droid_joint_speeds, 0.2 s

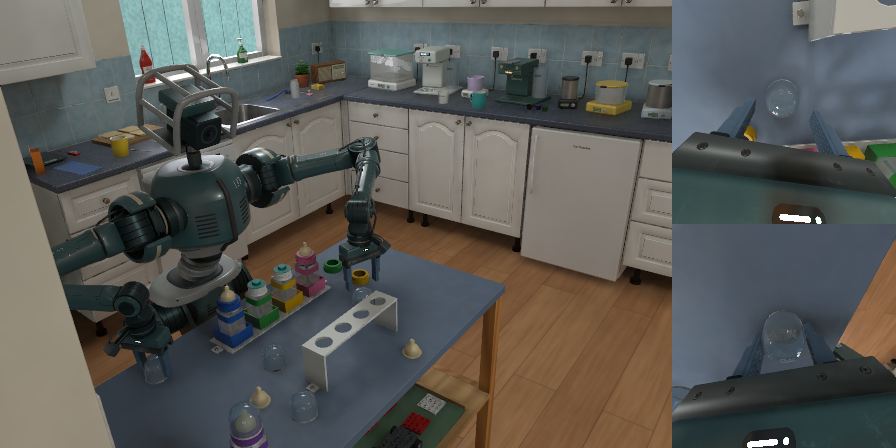R joints 112 104 -124 140 -98 84 106, 241 -346 21, -3 9 -100, -93 -38 -1, 54. L joints 105 41 -109 104 98 -79 -138, 456 177 79, 0 0 -100, -31 -95 -1, 76. Torso joints 373. Base. Camera 1285 -835 867, -61 67 -42, 76 65 -6

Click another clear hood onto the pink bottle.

[0.06, 0.06, 0.19, 0.03, 0.20, 0.17, -0.08, 0.54, -0.22, 0.05, -0.08, 0.08, -0.23, 0.19, 0.06, 0.31, 0.000, 0.000, 0.000, 0.00]
